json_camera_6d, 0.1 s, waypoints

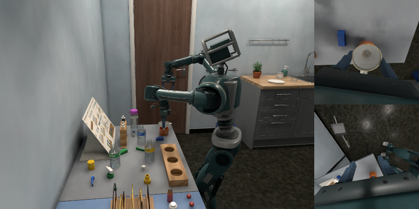R 89 -111 1834, -1 94 33, 99 5 -10, 65. L 52 139 1631, 1 94 35, 13 -35 93, 76. Base. Camera 753, 1 -94 -33
{"right": {"position": [0.089, -0.111, 1.834], "rotation": [0.114, -0.331, 0.937, 0.993, 0.047, -0.104], "gripper": 0.065}, "left": {"position": [0.052, 0.139, 1.631], "rotation": [-0.991, -0.039, 0.129, 0.134, -0.349, 0.928], "gripper": 0.076}, "base": [0.000, 0.000, 0.000]}

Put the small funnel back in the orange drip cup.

{"right": {"position": [0.089, -0.111, 1.833], "rotation": [0.114, -0.331, 0.937, 0.993, 0.047, -0.104], "gripper": 0.065}, "left": {"position": [0.052, 0.143, 1.633], "rotation": [-0.991, -0.045, 0.127, 0.135, -0.354, 0.925], "gripper": 0.073}, "base": [0.000, 0.000, 0.000]}
